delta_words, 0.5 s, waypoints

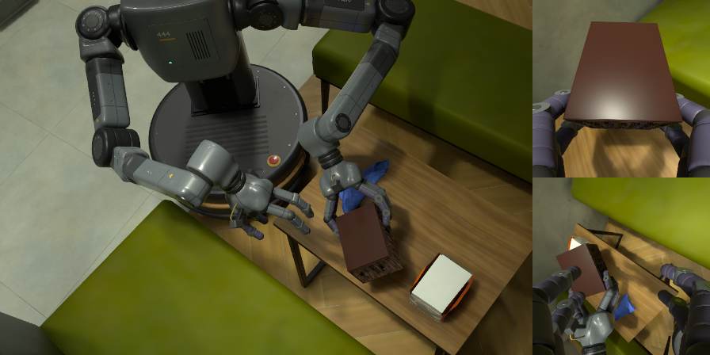R -163 1333 664, 47 87 -17, -85 50 19, 119, tips 22 -69 176, 22 69 176, -22 69 176, -22 -69 176. L 34 1451 701, 38 59 -71, -91 38 -17, 101, tips 22 61 176, 22 -58 176, -22 -58 176, -22 61 175. Camera 2077, -13 85 51, 99 15 0

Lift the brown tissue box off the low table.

R right 15 down 17 near 8 cw 2 tipleft 2 open 1t500500500i500500500m500500500r500500500 L left 83 down 10 near 14 tipaway 1 cw 18 tipright 4 close 15t500458494i500562482m500563482r500433482
